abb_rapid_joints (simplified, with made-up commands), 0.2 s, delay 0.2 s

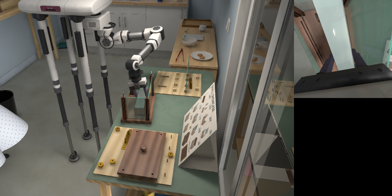R joints -9 100 100 121 99 83 -29, 554 -315 104, 23 2 -97, 97 9 23, 54. Torso joints 648. Base. Camera 873 -1618 965, -18 82 -55, 98 20 -1
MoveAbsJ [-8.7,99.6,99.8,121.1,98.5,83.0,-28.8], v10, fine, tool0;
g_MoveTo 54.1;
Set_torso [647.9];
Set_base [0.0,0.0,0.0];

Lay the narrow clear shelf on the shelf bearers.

MoveAbsJ [-8.5,99.1,100.7,121.0,99.4,82.6,-29.1], v20, fine, tool0;
g_MoveTo 44.1;
